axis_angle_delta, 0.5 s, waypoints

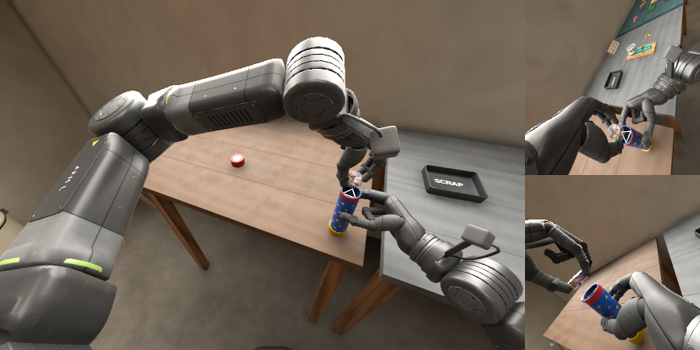R 472 -13 100, 1 98 -21, 100 -1 3, 33, tips 15 22 124, 24 70 125, 7 70 125, -10 43 56, -22 42 51. L 474 -5 190, 2 1 -100, -71 71 -1, 27, tips 15 -25 124, 23 -67 125, 6 -67 126, -10 -42 59, -22 -40 54. Base. Head 23 36. Camera 157 33 484, 64 31 -71, 38 -92 -7

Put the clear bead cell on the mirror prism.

right position: 0.0 0.1 -0.3; rotation: -0.82 0.57 0.06 0.3; gripper: 1.8; thumb: -0.2 1.4 -0.3; index: -0.1 -0.8 -0.1; middle: -0.1 -0.8 -0.2; ring: 0.0 0.0 0.0; little: 0.0 0.0 0.0
left position: -0.2 -0.3 -1.0; rotation: -0.92 0.36 -0.17 0.2; gripper: 1.2; thumb: 0.1 -0.5 -0.1; index: 0.0 0.2 -0.1; middle: 0.0 0.4 -0.1; ring: 0.0 0.0 0.0; little: 0.0 0.0 0.0
base: 0.0 0.0 0.0
